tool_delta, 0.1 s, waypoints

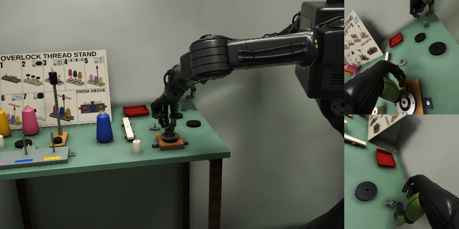R 38 480 1513, -9 100 3, -90 -9 42, 17, tips 17 25 107, 18 70 108, 6 44 74, -10 40 66, -22 39 60. L -19 476 1195, 2 100 0, 54 -1 -84, 27, tips 16 -26 125, 24 -67 125, 6 -68 125, -10 -40 64, -21 -39 58. Base. Camera 1332, 0 34 94, 100 1 0

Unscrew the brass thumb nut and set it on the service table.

R500500500501500499501t500499500i501500499m500501499r500500499l500500499 L499498499500501540499t500500500i500501500m501501500r500500500l500500500 B500500500
